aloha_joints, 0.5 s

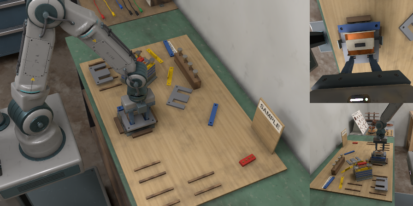R joints -18 16 -29 132 15 34 68, 412 -52 89, 0 0 -100, 100 -1 0, 46. Torso joints 457. Base. Camera 143 -849 1138, 25 61 -76, 92 -39 -1
[-0.307, 0.287, -0.508, 2.309, 0.255, 0.592, 1.182, 0.42, 0.457, 0.000, 0.000, 0.000]

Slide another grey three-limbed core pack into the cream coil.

[-0.180, 0.340, -0.497, 2.292, 0.305, 0.568, 1.028, 0.42, 0.457, 0.000, 0.000, 0.000]
